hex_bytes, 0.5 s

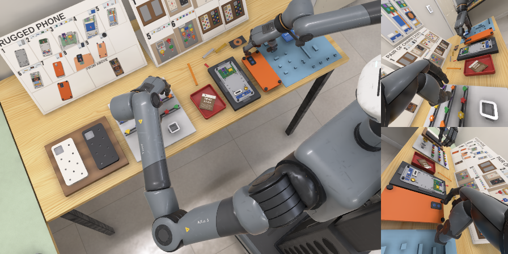R 214 1088 739, 0 100 5, -100 0 -5, 36, tips 17 11 113, 27 82 115, 6 44 75, -13 40 67. L -126 1043 532, 12 98 14, -38 17 -91, 21, tips 17 -28 123, 25 -66 125, 6 -65 125, -14 -66 121. Base. Camera 1147, -3 93 38, 100 3 0

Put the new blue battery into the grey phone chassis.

4A33B98277E686555A9FD800800800800800800800800800800800800800800800800800800C89800800800800800800800800800800800800800800800
